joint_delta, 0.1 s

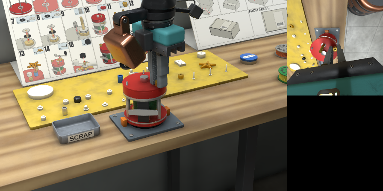R joints -32 -2 108 0 73 -52, 544 298 117, 0 0 -100, -99 10 0, 13. Base. Camera -63 898 515, 66 -60 -45, -69 -73 -3

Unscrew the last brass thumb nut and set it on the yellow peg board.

R499500500500499111493 B500500500
